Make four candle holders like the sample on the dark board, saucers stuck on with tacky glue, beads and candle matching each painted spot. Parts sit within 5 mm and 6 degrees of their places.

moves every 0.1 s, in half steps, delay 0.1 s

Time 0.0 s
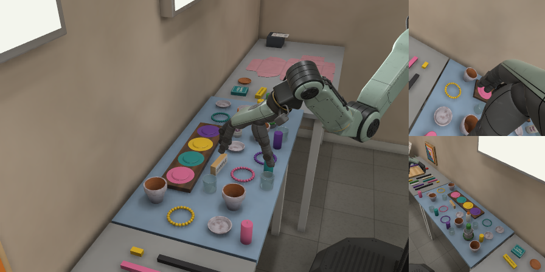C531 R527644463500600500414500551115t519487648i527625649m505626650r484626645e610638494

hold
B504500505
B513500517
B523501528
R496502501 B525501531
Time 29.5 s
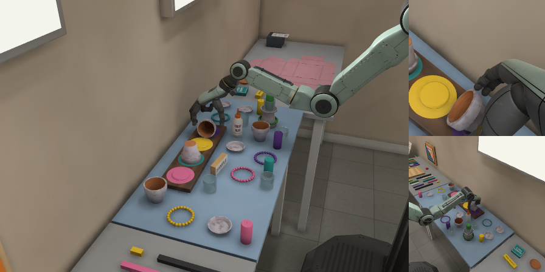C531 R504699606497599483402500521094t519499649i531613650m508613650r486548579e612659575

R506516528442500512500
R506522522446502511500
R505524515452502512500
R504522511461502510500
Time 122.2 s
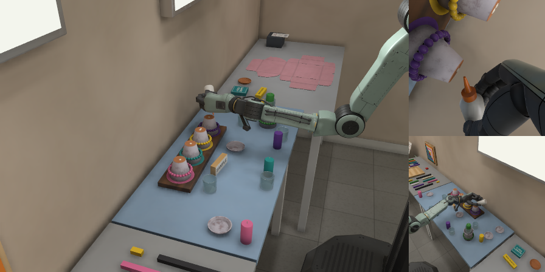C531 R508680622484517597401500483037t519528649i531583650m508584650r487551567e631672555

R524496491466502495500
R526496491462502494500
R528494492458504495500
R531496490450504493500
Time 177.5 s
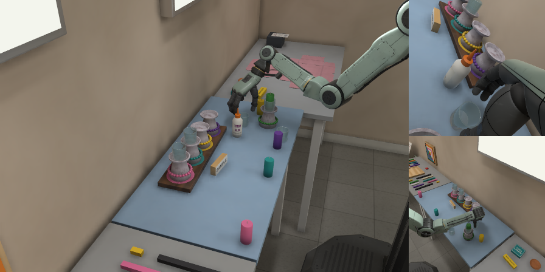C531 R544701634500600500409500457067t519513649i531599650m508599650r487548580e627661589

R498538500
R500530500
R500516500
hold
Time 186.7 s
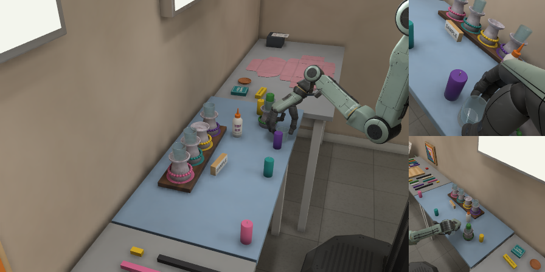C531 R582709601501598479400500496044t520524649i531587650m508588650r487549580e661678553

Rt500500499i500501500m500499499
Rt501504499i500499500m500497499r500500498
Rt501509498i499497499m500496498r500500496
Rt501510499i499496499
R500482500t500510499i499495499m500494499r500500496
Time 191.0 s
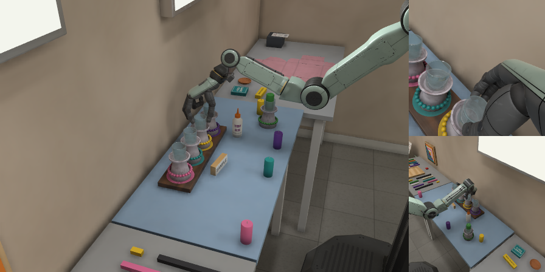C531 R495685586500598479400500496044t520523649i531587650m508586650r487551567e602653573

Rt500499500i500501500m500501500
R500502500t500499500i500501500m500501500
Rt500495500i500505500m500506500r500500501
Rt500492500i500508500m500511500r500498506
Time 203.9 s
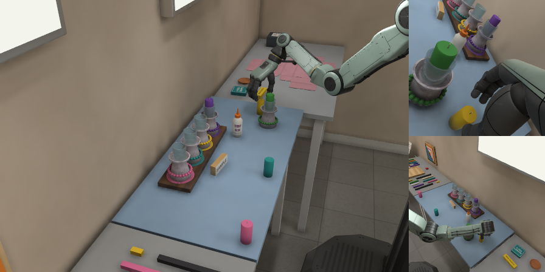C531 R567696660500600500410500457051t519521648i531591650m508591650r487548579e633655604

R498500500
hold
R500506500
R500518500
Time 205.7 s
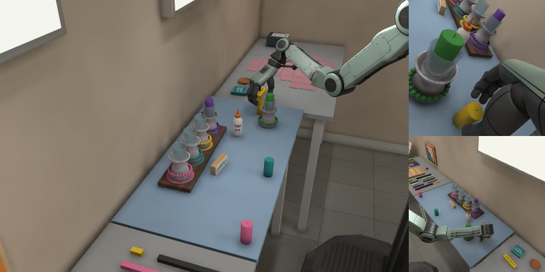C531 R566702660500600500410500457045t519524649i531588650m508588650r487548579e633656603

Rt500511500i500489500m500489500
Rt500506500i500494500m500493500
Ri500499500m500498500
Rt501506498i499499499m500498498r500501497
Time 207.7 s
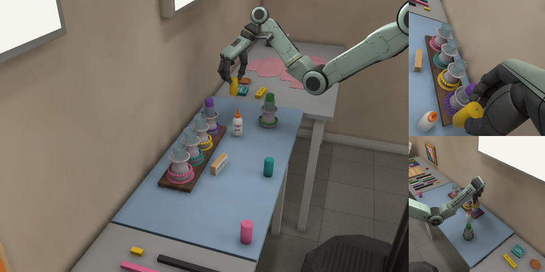C531 R526656617501600500409501457028t519532648i531579650m508580650r487552568e607648592

R419496413
R416498414
R416498414
R420500415
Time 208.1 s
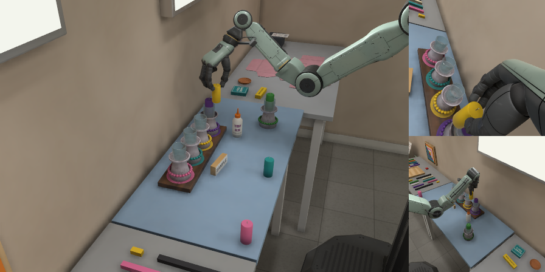C531 R507656598501600500410501457028t519532648i531579650m508580650r487552568e597644582

R425500420
R445514443
R475534476
R498538498
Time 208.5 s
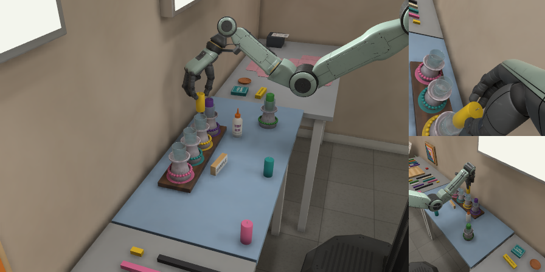C531 R495660585501600500410501457028t519533648i531579650m508580650r487552568e591642575

R503520505
R501504504
hold
hold
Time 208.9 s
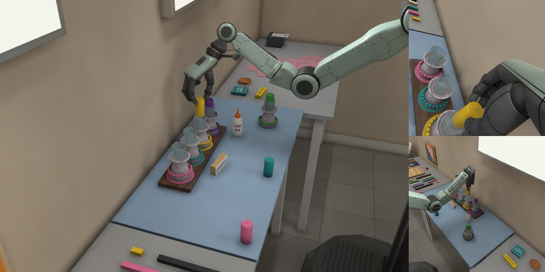C531 R496662585500600500410500457028t519533648i531579650m508580650r487552568e593643575

R502520500
R502540502
R502550502498500500500
R500548500
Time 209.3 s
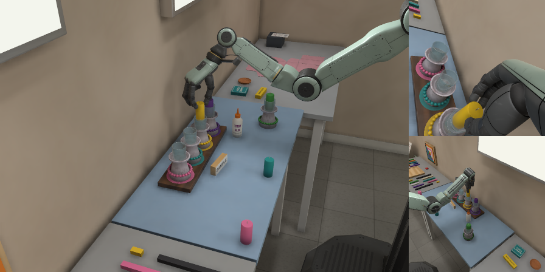C531 R496670585500600499410500457028t519533648i531579650m508580650r487552568e595645575

R500540500
R502528500
R502512500
hold
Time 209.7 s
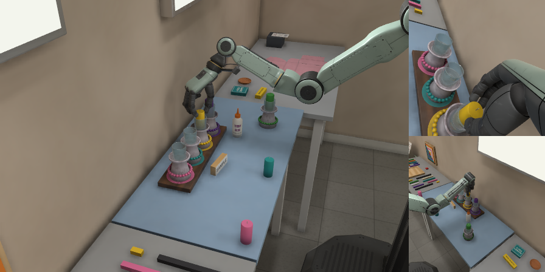C531 R496676585500600499410500457028t519532648i531579650m508580650r487552568e597647574

R500502500
hold
Rt500507499i500497499m500497499
Rt500502500i500499500m500499500
Rt500499500i500501500m500501500
hold
Rt500499500i500501500m500501500
Rt500499500i500501500m500501500
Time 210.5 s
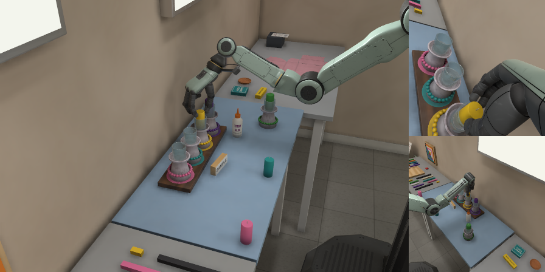C531 R496676585500600499410500457031t519531648i531580650m508581650r487552568e597647574

Rt500497500i500503500m500503500
Rt500493500i500507500m500507500r500498503
Rt500491500i500510500m500509500r500497507
Rr500497508
Rm500504500r500498508
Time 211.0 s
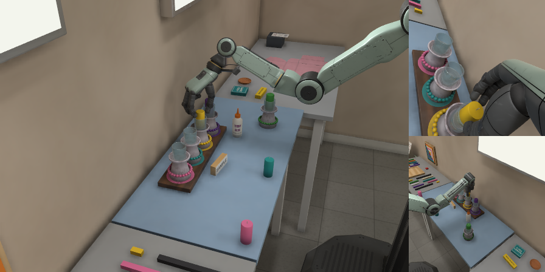C531 R496676585500600499410500457046t519523648i531589650m508589650r487549572e597648574

hold
R500494500r500500503
R500472500r500500502
R505448497
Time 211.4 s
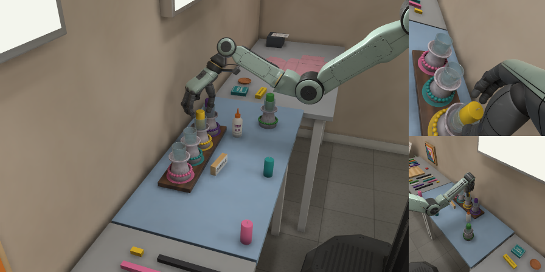C531 R496675585500600499410500457051t519521648i531591650m508591650r487548579e596647574

R531448478
R561464456
R579482439
R589494431
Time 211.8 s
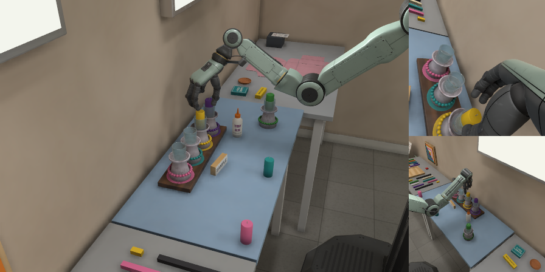C531 R505665579499600499409499458051t519521648i531591650m508591650r487548580e602653570

R593502430
R593506430
R593512430
R593516430
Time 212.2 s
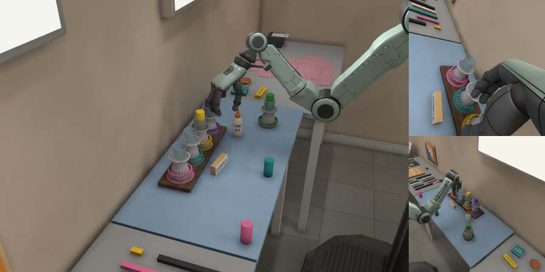C531 R525665564499600500409499458051t519521648i531591650m508591650r487548580e616665561

R593524430
R591534432
R585550437
R578564443500500498500
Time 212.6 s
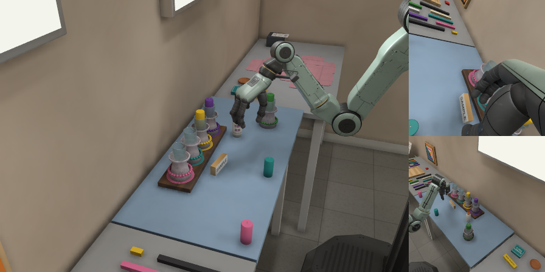C531 R545671549499600500409499458051t519521648i531591650m508591650r487548580e636674553

R561578454
R546586467500498498500
R527580479
R512566492
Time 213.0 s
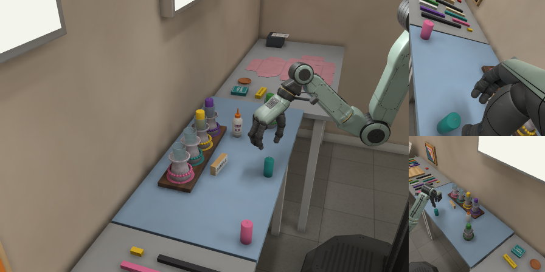C531 R558689540500600500410500457051t519521648i531591650m508591650r487548580e656678548

R505542497
hold
hold
hold
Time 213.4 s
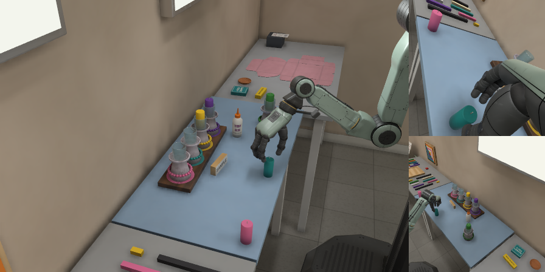C531 R559696539500600500410500457051t519521648i531591650m508591650r487548580e660678548

R500512502
R500524502
R500526500
R500522500
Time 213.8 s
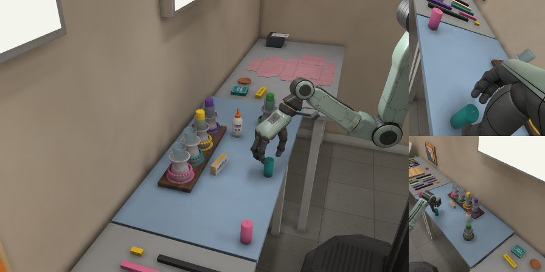C531 R559699539500600500410500457051t519521648i531591650m508591650r487548580e661678548

R500514500
hold
hold
hold
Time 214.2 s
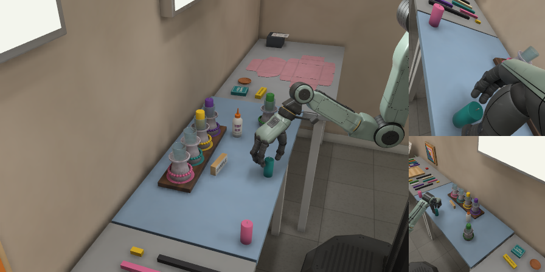C531 R559702539500600500410500457051t519521648i531591650m508591650r487548580e662678548

Rt500503500i500497500m500497500
Rt500507500i500493500m500493500
Rt500510500i500490500m500490500
Rt500511500i500489500m500489500
Rt500510500i500490500m500494500
Rt500503500i500495500m500495500
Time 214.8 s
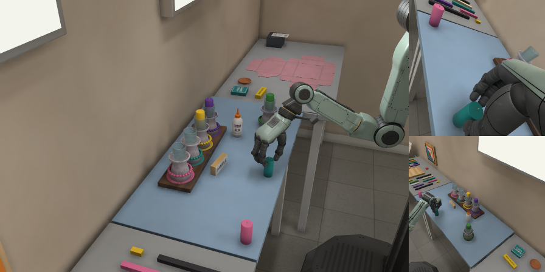C531 R559702539500600500410500457030t519531649i531580650m508580650r487548580e662678548

Rt500500499i500500499m500499499
Rt501504499i499499499m500497499r500500498
Rt501509498i499497499m500496498r500500496
Rt501510498
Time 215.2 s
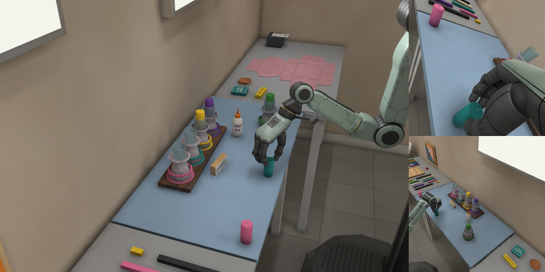C531 R558702539500600500410500457029t519531649i531579650m508579650r487548579e662678548

R500482500t501510498i499495499m500495498r500500496
R498450500r500500497
R487416503m499494499r500500497
R470394508r500501497
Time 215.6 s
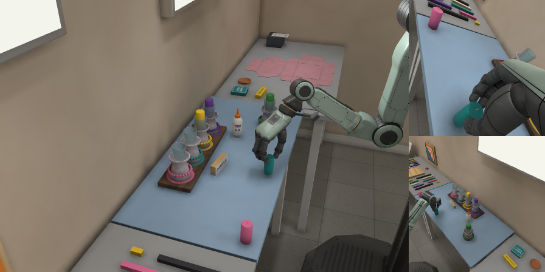C531 R558694539500600500410500457028t520532648i530579650m509579650r487548574e656678548

R450392514
R432404520t500510498i500495499m500495498r500501497
R417418525
R401432530r500501497
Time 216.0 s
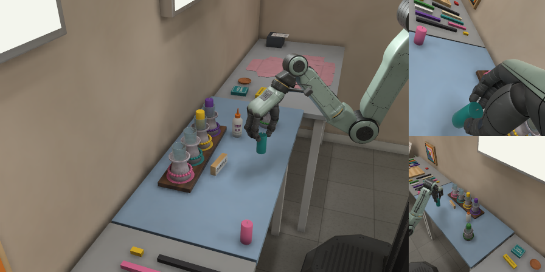C531 R546672543500600500410500457027t520532649i531578650m508579650r487549571e630672552

R391444531500502500500
R385458532
R382470534r500502499
R382480536
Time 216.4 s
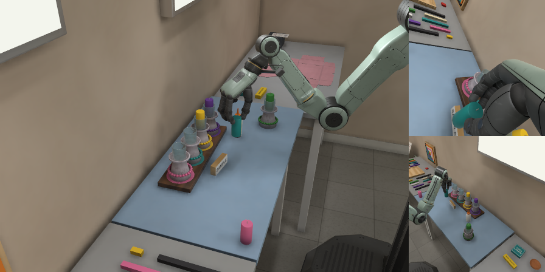C531 R521661549501600500409501458027t520532649i531578650m508579650r487550568e606659557

R384488534
R391496531
R401502530
R424514522
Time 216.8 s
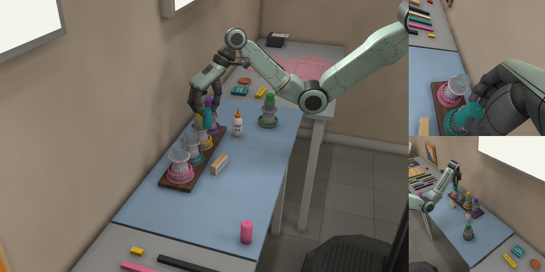C531 R496659557502600500409502458027t519532649i531578650m508579650r487552568e591645561

R448524515
R476520509
R493508503
hold
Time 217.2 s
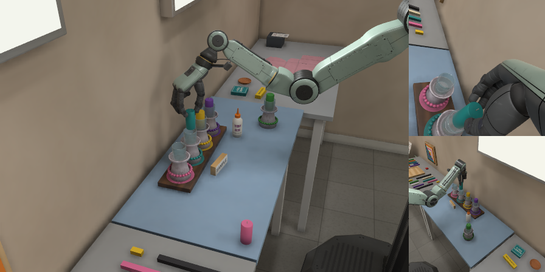C531 R486662559501600500409501458027t519532649i531578650m508579650r487552568e588641562

hold
hold
hold
R500520500
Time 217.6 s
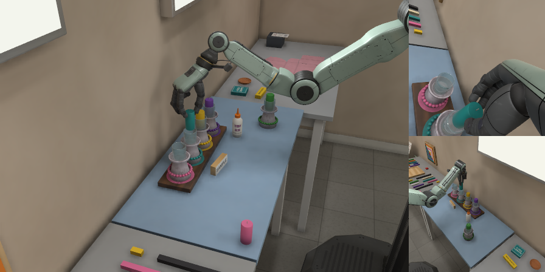C531 R487662559500600500409500458027t519532649i531578650m508579650r487552568e588642562

R500540500
R500550500500500502500
R500550500
R502542500
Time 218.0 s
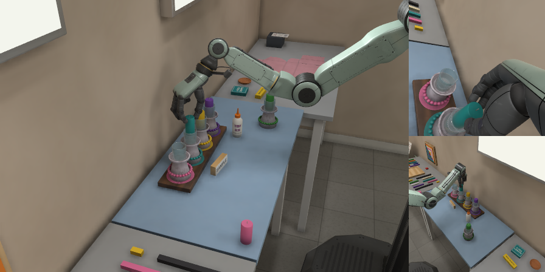C531 R486671559500600500409500458027t519532649i531578650m508579650r487552568e591645562

R502526500
R502514500
hold
hold
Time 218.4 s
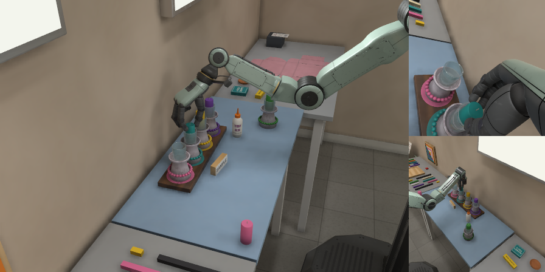C531 R487676559499600500409499458027t519532648i531578650m508579650r487552568e592647561

hold
Rt500505499i500498499m500498499
Rt501500500i500500501m500499500
Rt500499500i500501500m500501500
Rt500499500
Rt500499500i500501500m500501500
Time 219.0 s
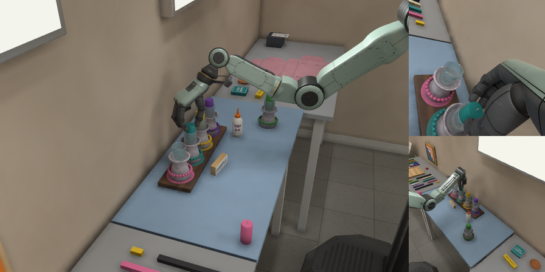C531 R487676559499600500409499458030t520530649i531580650m508580650r487552568e592647561

Rt500499500i500502500m500501500
Rt500495500i500506500m500506500r500500501
Rt500492500i500509500m500510500r500498505
Rt500492500i500509500m500510500r500499506
Rr500499506
